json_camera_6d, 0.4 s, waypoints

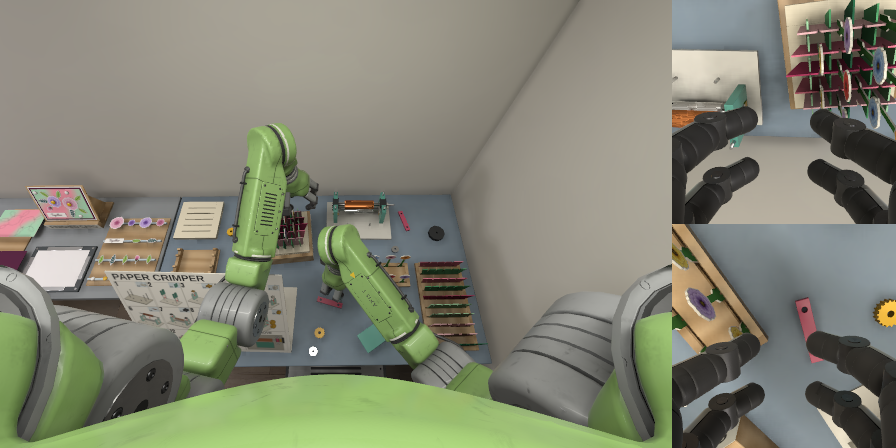R 10 169 777, 1 51 86, -51 75 -43, 28, tips 18 -22 147, 18 22 146, -18 22 147, -18 -21 147. L -100 -64 755, 8 31 95, -100 0 9, 32, tips 18 23 146, 18 -24 147, -18 -24 147, -18 24 146. Base. Head 0 62. Camera 895, 0 -47 -88
{"right": {"position": [0.010, 0.169, 0.777], "rotation": [0.862, 0.435, -0.261, -0.507, 0.745, -0.433], "gripper": 0.028, "thumb": [0.018, -0.022, 0.147], "index": [0.018, 0.022, 0.146], "middle": [-0.018, 0.022, 0.147], "ring": [-0.018, -0.021, 0.147]}, "left": {"position": [-0.100, -0.064, 0.755], "rotation": [-0.027, 0.950, -0.312, -0.996, 0.000, 0.087], "gripper": 0.032, "thumb": [0.018, 0.023, 0.146], "index": [0.018, -0.024, 0.147], "middle": [-0.018, -0.024, 0.147], "ring": [-0.018, 0.024, 0.146]}, "base": [0.000, 0.000, 0.000], "head": [0.000, 1.081]}

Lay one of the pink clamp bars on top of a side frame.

{"right": {"position": [-0.020, 0.225, 0.835], "rotation": [0.955, 0.258, -0.146, -0.296, 0.843, -0.450], "gripper": 0.028, "thumb": [0.018, -0.022, 0.147], "index": [0.018, 0.022, 0.147], "middle": [-0.018, 0.022, 0.147], "ring": [-0.018, -0.022, 0.147]}, "left": {"position": [-0.149, -0.027, 0.752], "rotation": [-0.017, 0.959, -0.282, -0.991, 0.021, 0.134], "gripper": 0.032, "thumb": [0.018, 0.023, 0.146], "index": [0.018, -0.025, 0.147], "middle": [-0.018, -0.025, 0.146], "ring": [-0.018, 0.024, 0.146]}, "base": [0.000, 0.000, 0.000], "head": [0.000, 1.081]}
